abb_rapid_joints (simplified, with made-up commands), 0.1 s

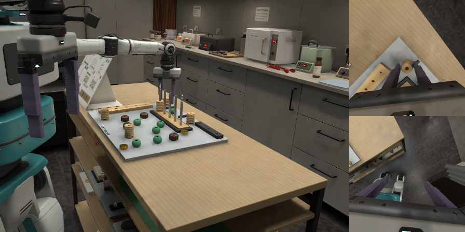R joints 130 52 -97 123 -56 97 -108, 318 -195 274, 0 0 -100, 0 -100 0, 128. L joints 73 77 -75 37 -91 86 -127, 351 748 49, 0 0 -100, 100 5 0, 46. Torso joints 387. Base. Camera 655 -749 493, -16 93 -32, 98 18 3
T_ROB_R: MoveAbsJ [130.0,51.6,-96.9,123.0,-55.8,97.1,-107.9], v10, fine, tool0;
T_ROB_R: g_MoveTo 128.0;
T_ROB_L: MoveAbsJ [72.8,76.9,-75.4,36.9,-90.6,85.7,-127.4], v10, fine, tool0;
T_ROB_L: g_MoveTo 46.0;
Set_torso [387.4];
Set_base [0.0,0.0,0.0];

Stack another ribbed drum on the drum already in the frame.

T_ROB_L: MoveAbsJ [72.0,76.9,-75.4,37.0,-90.1,85.0,-127.3], v40, fine, tool0;
Set_base [-0.1,0.0,0.0];
